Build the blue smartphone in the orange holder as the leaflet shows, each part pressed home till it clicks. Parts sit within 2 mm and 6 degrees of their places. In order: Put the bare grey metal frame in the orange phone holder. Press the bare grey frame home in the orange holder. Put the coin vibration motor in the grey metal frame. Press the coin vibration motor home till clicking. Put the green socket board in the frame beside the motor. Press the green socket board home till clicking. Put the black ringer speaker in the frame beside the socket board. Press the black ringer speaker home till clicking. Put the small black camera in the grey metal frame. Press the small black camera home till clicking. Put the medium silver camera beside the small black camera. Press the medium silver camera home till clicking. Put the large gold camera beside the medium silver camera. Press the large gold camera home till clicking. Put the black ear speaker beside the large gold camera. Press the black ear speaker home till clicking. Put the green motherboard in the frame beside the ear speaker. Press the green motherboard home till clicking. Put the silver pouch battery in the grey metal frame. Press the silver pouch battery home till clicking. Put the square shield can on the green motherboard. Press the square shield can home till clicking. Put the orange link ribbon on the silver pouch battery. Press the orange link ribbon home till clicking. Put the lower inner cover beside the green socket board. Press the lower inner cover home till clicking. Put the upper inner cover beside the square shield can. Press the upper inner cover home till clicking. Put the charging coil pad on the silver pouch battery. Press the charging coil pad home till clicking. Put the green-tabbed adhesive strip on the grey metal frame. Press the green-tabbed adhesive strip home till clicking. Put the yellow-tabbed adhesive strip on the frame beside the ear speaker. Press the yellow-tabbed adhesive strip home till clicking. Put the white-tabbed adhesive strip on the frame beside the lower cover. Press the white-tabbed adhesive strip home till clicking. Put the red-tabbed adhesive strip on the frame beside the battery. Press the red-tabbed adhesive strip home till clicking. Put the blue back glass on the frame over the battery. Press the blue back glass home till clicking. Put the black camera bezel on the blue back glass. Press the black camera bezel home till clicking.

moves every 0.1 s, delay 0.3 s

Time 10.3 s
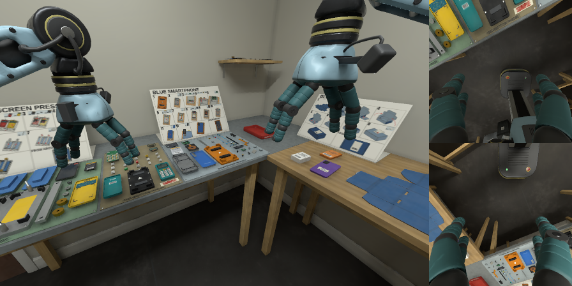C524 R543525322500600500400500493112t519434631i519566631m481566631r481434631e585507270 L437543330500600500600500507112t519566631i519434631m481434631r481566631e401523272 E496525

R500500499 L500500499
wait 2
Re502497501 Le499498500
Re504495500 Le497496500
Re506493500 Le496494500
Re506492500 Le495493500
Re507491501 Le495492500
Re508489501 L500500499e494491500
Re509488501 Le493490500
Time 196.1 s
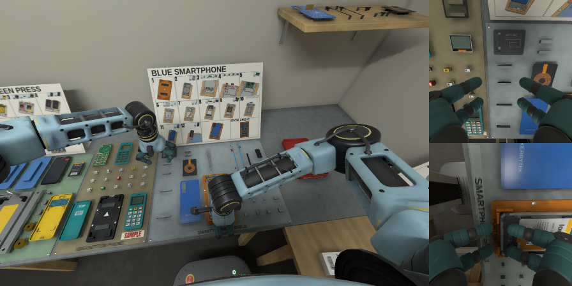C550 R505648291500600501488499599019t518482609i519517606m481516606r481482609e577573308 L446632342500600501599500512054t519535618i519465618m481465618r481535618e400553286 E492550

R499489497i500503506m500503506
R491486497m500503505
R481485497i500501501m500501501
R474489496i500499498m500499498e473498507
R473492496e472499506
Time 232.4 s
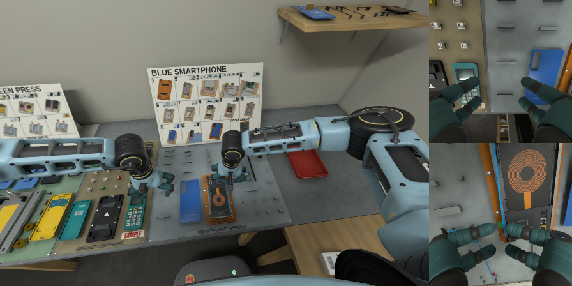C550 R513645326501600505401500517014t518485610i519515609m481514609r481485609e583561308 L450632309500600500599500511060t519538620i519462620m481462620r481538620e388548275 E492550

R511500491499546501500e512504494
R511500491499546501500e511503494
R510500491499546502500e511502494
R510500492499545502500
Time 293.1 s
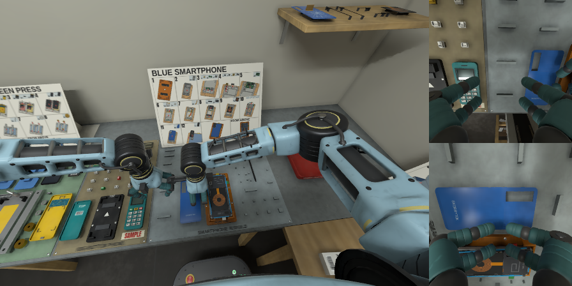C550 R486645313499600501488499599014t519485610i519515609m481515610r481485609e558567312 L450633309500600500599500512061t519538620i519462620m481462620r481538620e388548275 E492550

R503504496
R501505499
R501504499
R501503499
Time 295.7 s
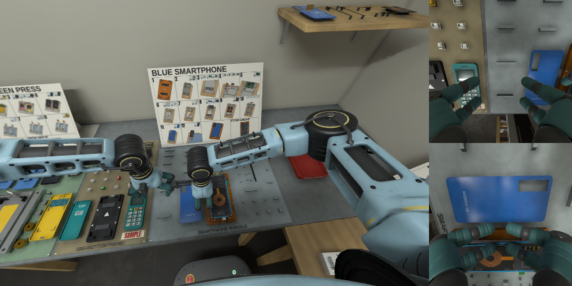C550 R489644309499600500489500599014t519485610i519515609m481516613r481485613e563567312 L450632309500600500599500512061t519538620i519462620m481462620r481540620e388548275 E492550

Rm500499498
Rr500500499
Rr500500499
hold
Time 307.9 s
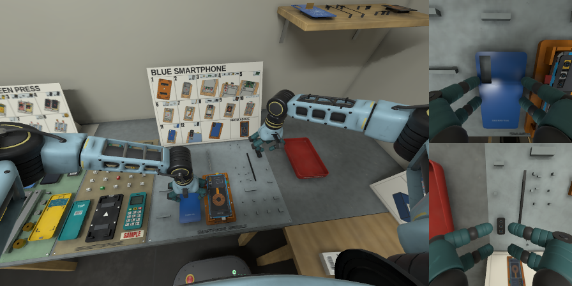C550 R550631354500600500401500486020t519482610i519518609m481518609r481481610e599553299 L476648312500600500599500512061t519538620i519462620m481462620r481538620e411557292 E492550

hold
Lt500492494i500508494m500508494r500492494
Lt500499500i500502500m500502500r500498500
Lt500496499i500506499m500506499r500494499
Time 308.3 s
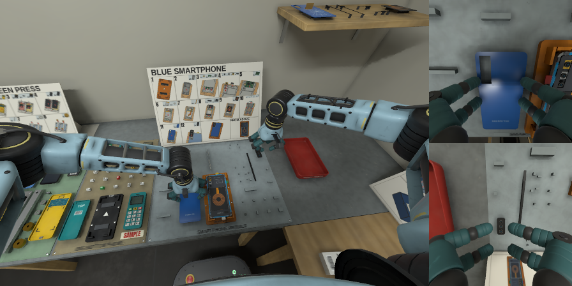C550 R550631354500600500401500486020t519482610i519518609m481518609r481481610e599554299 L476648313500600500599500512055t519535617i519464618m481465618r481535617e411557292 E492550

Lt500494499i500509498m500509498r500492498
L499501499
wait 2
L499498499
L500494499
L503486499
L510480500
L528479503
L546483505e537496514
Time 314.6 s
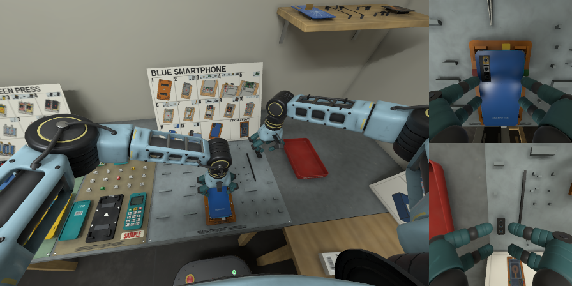C550 R550632354500600500401500486020t519482610i519518609m481518609r481481610e599554299 L502642315500600501599500511060t519538620i519462620m481462620r481538620e433558298 E492550

L500501489500499500500t500488490i500513490m500513490r500488490
L501501487t500489490i500512490r500489490
L501502487499499500500t500495499i500507498m500508498r500493498
L500503491t500498498i500501498m500502498r500499498
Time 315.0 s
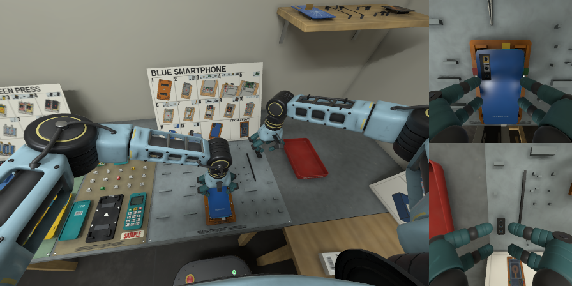C550 R550632354500600500401500486020t519482610i519518609m481518609r481481610e599554299 L502642314500600501599500511046t519531615i519469615m481469615r481531615e433558298 E492550

L500505495t500496497i500506497m500506497r500494497
L499506498t500489493i500514491m500514491r500485491
L499506499t500499499i500502498m500502498r500497498
L499506499t500503501i500496501m500495501r500504501
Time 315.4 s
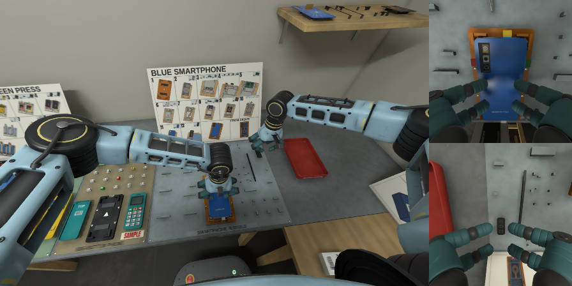C550 R550632354500600500401500486020t519482610i519518609m481518609r481481610e599554299 L502643311500600500599500512035t519525611i519475611m481475611r481525611e433558298 E492550

L500506499t500506502i500492503
L500506499
L499505499
L499503499
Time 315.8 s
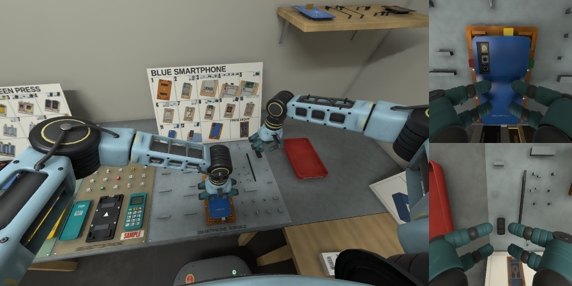C550 R550632354500600500401500486020t519482610i519518609m481518609r481481610e599554299 L502645311500600500599500512028t519523609i519479608m481479608r481521608e433559298 E492550

Lr500502501
L499502499500501500500
Lt500501501
Li500498501m500499501
L499502499500501500500
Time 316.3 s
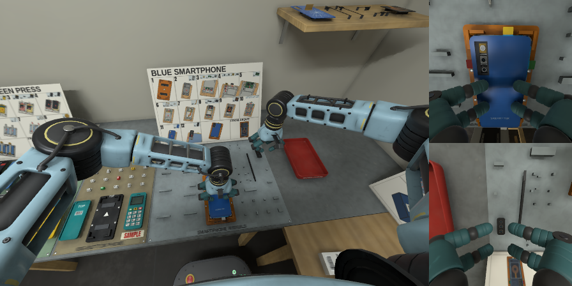C550 R550632354500600500401500486020t519482610i519518609m481518609r481481610e599554299 L502646311500600500599500512032t519524609i519476609m481476609r481523609e433560298 E492550

Lr500503501
Li500498502m500499502
Lt500501502
Lm500498502
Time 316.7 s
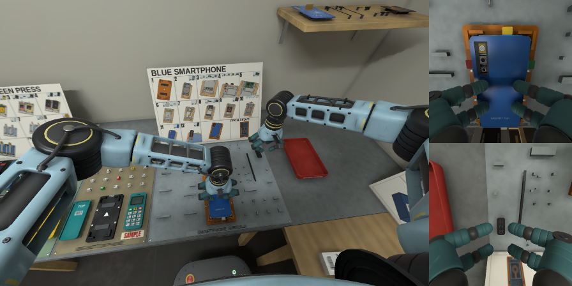C550 R550632354500600500401500486020t519482610i519518609m481518609r481481610e599554299 L502646311500600500599500511032t519524609i519476609m481476609r481524609e433560298 E492550

hold
Lr500502501
L498503499t500502501
Li500498501
L498505499i500497502
L498506499
L498509499r500501501
L498511499
L498513499t500503501m500498502
L498514499
L498515499t500503502
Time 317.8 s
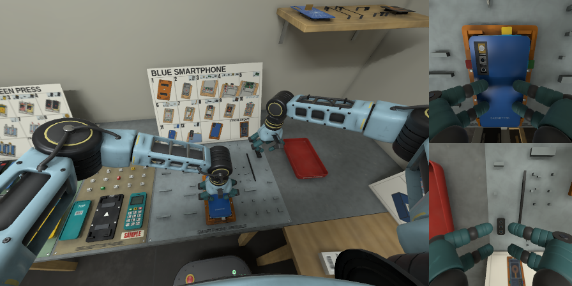C550 R550632354500600500401500486020t519482610i519518609m481518609r481481610e598554300 L502646312500600500599500511032t519524609i519476609m481476609r481525609e434561299 E492550

hold
hold
L498512499m500497503r500502502
L498503499t500503503i500496504
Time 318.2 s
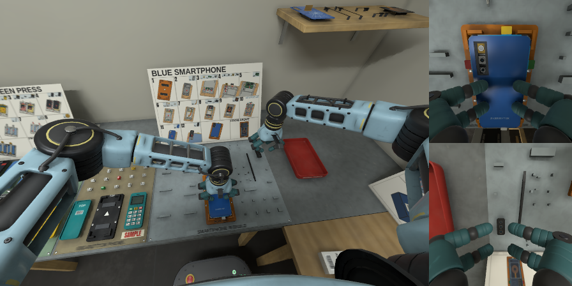C550 R550632355500600500401500486020t519482610i519518609m481518609r481481610e598554300 L503647312500600500599500511033t519524609i519476608m481476608r481525609e434561299 E492550

L498492499m500497504r500502503
L498485499t500504503
L499481498m500498502r500500501
L499485497t500499499i500501499m500501499r500499499
L499492498t500498498i500503498m500502498
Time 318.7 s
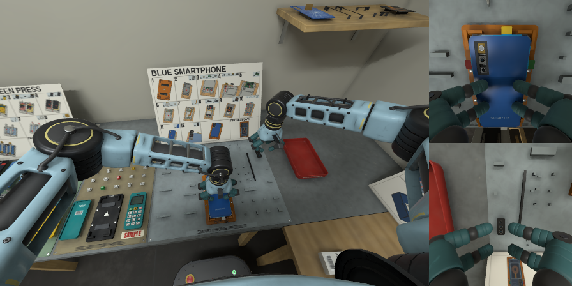C550 R550632354500600499401500486020t519482610i519518609m481518609r481481610e598554299 L502645311500600500599500511036t519526611i519474611m481474611r481526611e433559298 E492550

Lt500498498m500502498
L499499500i500502498r500499499
Lm500501499
R499501500 L498499498
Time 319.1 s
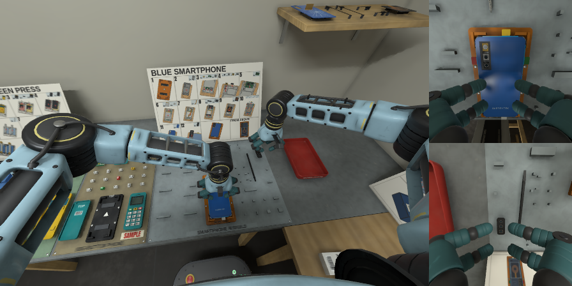C550 R550632354500600500401500486020t519482610i519518609m481518609r481481610e599554299 L502641311500600500599500511036t518526610i519474611m481474611r481525610e432558298 E492550

R498506503 L492498498
R498513507 L482497497
R497520512 L465495495
R496524513 L450492493
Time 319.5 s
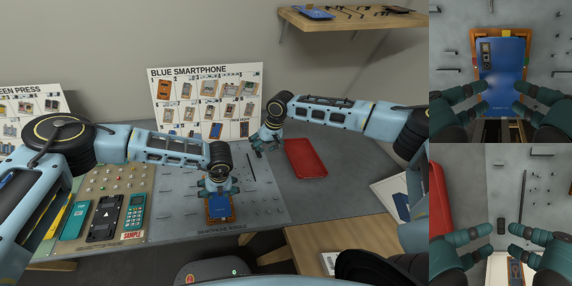C550 R550632354500600500401500486020t519482610i519518609m481518609r481481610e598554299 L502641311500600500599500511034t518525610i519475609m481475610r481525610e431557298 E492550

R496521511 L437490491500500500500
R497516506 L430488491e439482476
R499508502 L427488490
R500503500501501500500 L428488489
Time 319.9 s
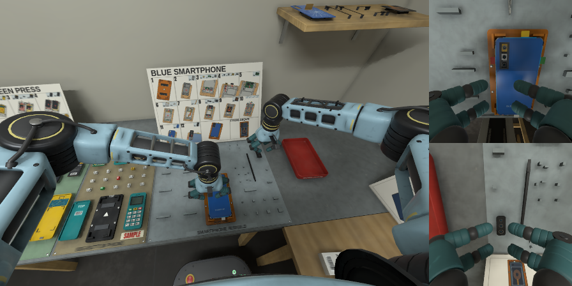C550 R549639358500600499401500486020t519482610i519518609m481518609r481481610e593558302 L490639309500600500599500511034t518525610i519476609m481475609r481525610e417554295 E492550

L434489490
R500500499 L442490491
L456493493
L470495495
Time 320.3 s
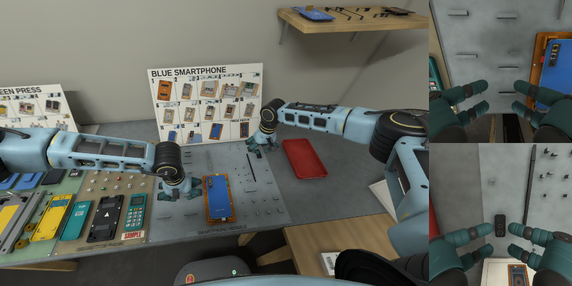C550 R549643360500600499401500487020t519482610i519518609m481518609r481481610e592559303 L466636307501600501599499511034t518525610i519475609m481475609r481525610e396549283 E492550

L484497497
hold
hold
hold
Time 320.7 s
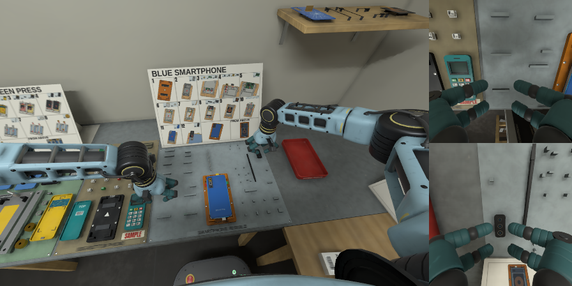C550 R550643360500600500401500487020t519482610i519518609m481518609r481481610e593559303 L451633305501600500599499511034t518525610i519475609m481475609r481525610e387548274 E492550

R500504499
R500510499
R501515499
R501516499
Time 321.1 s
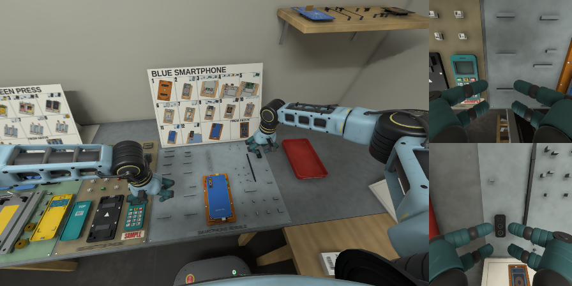C550 R549644360500600500401500487020t519482610i519518609m481518609r481481610e592560303 L450633305500600500599500511034t518525610i519475609m481475609r481525610e387548273 E492550

R500513499
R500511499
R500507499
R500505499
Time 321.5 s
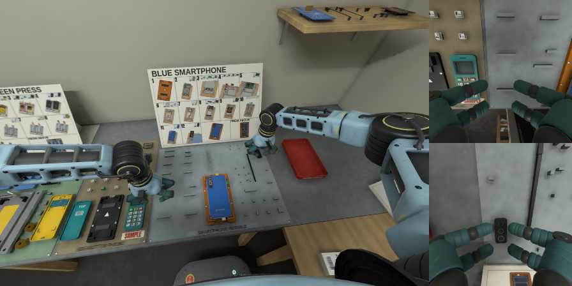C550 R550649360500600499401500487020t519482610i519518609m481518609r481481610e591562304 L450633305500600500599500511034t518525610i519475609m481475609r481525610e387548273 E492550

hold
hold
hold
Rt500506500i500495500m500495500r500506500
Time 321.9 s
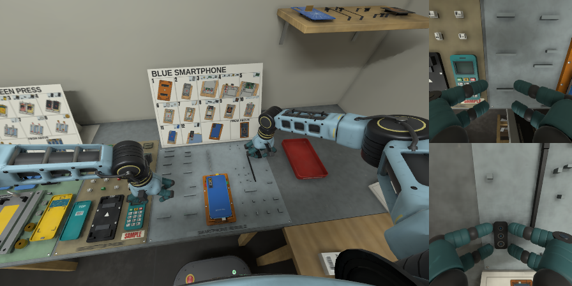C550 R550651360500600500401500487020t519482610i519518609m481518609r481481610e590563304 L450633305500600500599500511034t518525610i519475609m481475609r481525610e387548273 E492550

hold
Rt500506499i500495499m500495500
Rt500500499i500500499r500506499
Rt500501499i500499499m500499500r500501499
Rt500503498i500497498m500497498r500503498
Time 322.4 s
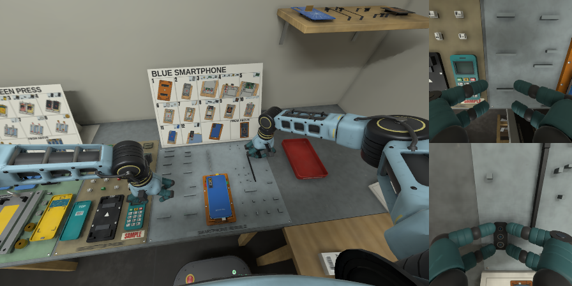C550 R550651360500600500401500487012t519487610i519515610m481514609r481486610e591563304 L450633305500600500599500511034t518525610i519475609m481475609r481525610e387548274 E492550

Ri500495498m500496497r500504497
hold
Rm500497498
hold
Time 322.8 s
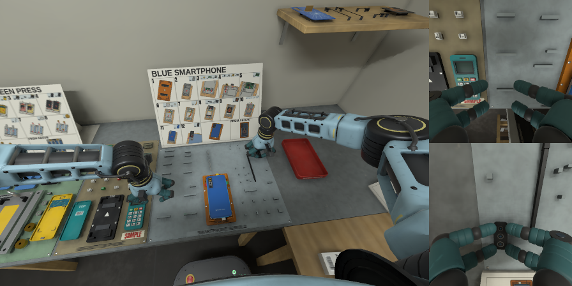C550 R550651360500600500401500487011t519487609i519514609m481514609r481487609e591563304 L450633305500600500599500511034t518525610i519475609m481475609r481525610e387548274 E492550

hold
R500497499
R499493499
R496485497
R491480493
R476480482
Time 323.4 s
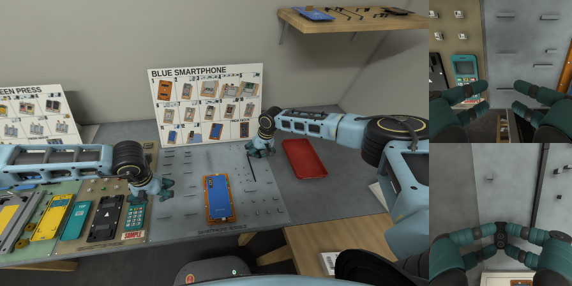C550 R550651360500600500401500487011t519487609i519514609m481514609r481487609e591563304 L450633305500600500599500511034t518525610i519475609m481475609r481525610e387548274 E492550

R460485471
R447490462e489494507
R441494459e481495511
R440496457 Le501497501
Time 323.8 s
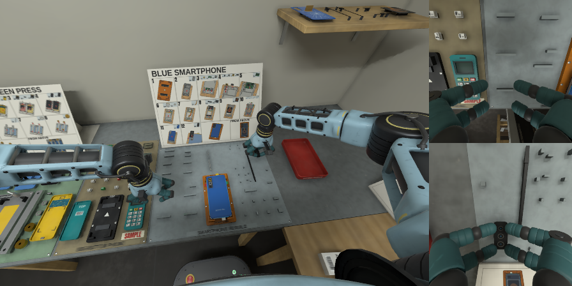C550 R543644355500600500401500487011t519487609i519514609m481514609r481487609e592560304 L450633305500600500599500511034t518525610i519475609m481475609r481525610e387548273 E492550

R440497457500501500500
R440498457
R441498457
R445498460
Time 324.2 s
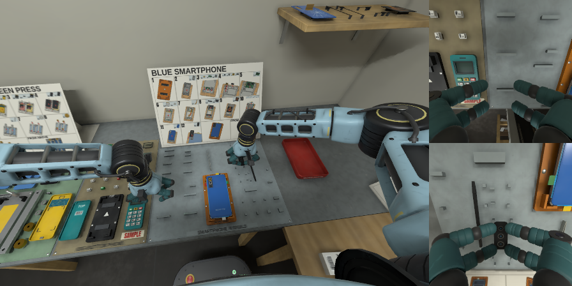C550 R522642341501600500401501488011t519487609i519514609m481514609r481487609e585558307 L450632305500600500599500511034t518525610i519475609m481475609r481525610e387547274 E492550

R452499465
R463501473
R474503480
R485506488
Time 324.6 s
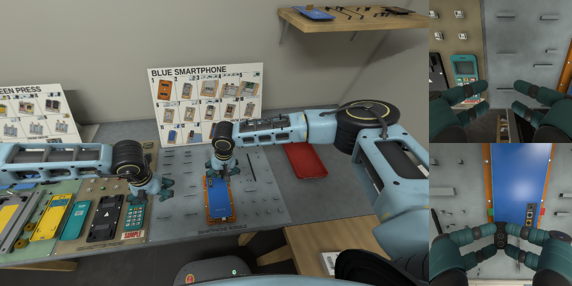C550 R503642328501600501401501488011t519487609i519514609m481514609r481487609e573560311 L450632305500600500599500511034t518525610i519475609m481475609r481525610e387547274 E492550

R493507494
R498506498e495500501
Re500500500
R501500499500501501500
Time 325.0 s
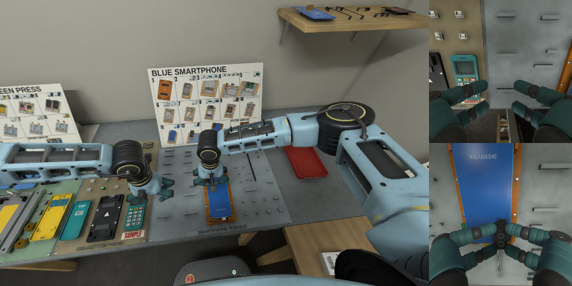C550 R496644323501600500401501488011t519487609i519514609m481514609r481487609e567562312 L450632305500600500599500511034t518525610i519475609m481475609r481525610e387547274 E492550

R501499499t500503498i500495497m500497499
hold
hold
hold
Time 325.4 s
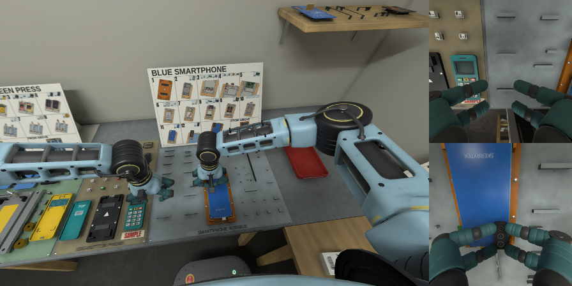C550 R496644323500600500401500489011t519487609i519514609m481514609r481487609e567562312 L450632305500600500599500511034t518525610i519475609m481475609r481525610e387547274 E492550

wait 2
R502499500
Ri500495496r500503499
hold
R501500499
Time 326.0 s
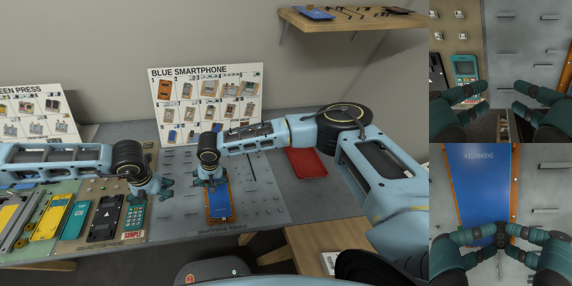C550 R496644323500600500401500489011t519487609i519514609m481514609r481487609e567562312 L450632305500600500599500511034t518525610i519475609m481475609r481525610e387547274 E492550

hold
hold
R500501499500499499500
R501503500500498499500
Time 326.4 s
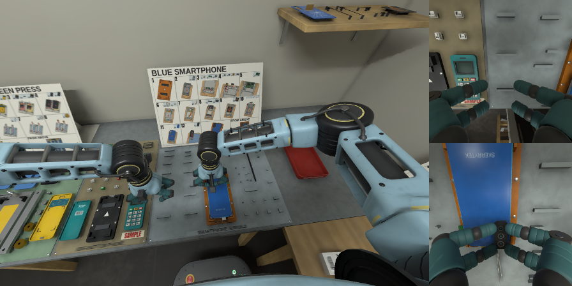C550 R496644323500600500401500489011t519487609i519514609m481514609r481487610e567562312 L450632305500600500599500511034t518525610i519475609m481475609r481525610e387547274 E492550

R501504500
R501504500
hold
hold
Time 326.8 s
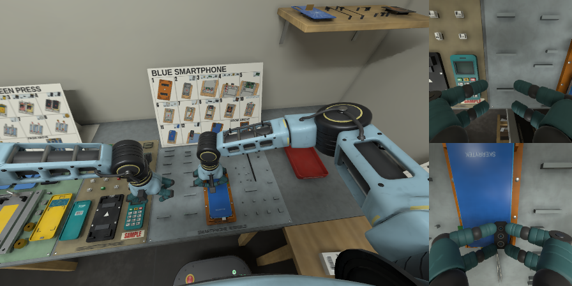C550 R496645323501600500401501488011t519487609i519514609m481514609r481487610e567562312 L450632305500600500599500511034t518525610i519475609m481475609r481525610e387547274 E492550

hold
R501500499
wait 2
Rt500502499i500497498m500499499r500501499
Rt500501500i500500501m500500501r500501500
Rt500498500i500502500m500502500r500498500
Rt500495500i500505500m500505500r500495500
